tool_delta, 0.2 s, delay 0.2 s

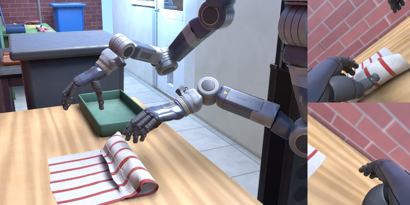R -234 369 1076, -13 99 -5, -93 -14 -35, 96, tips 15 -12 123, 21 106 124, 4 106 125, -13 107 122, -28 103 103. L -29 419 922, -44 88 -16, 83 47 31, 40, tips 57 -50 116, 23 -108 122, 3 -102 129, -14 -85 124, -30 -77 109. Base. Camera 1287, 0 31 95, 100 0 0

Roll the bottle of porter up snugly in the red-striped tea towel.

R500500500500500500499t500500500i500500500m500500500r500500499l500502500 L500500500500500500490t503447459i503464475m501449472r497445478l491458480
